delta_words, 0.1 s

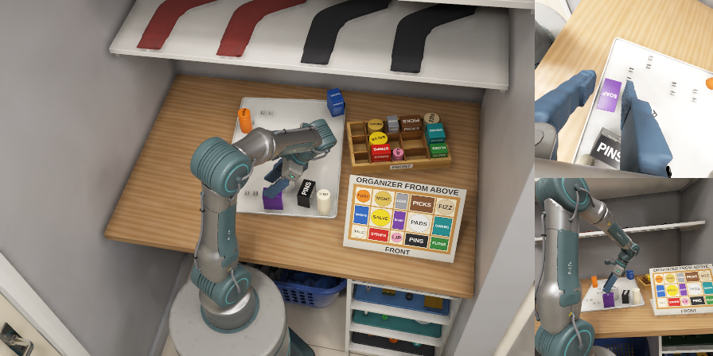R -118 1419 1079, -60 80 6, 11 0 99, 43. Base. Camera 1526, -7 79 61, 100 9 0

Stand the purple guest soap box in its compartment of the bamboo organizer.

R down 2 B500500500
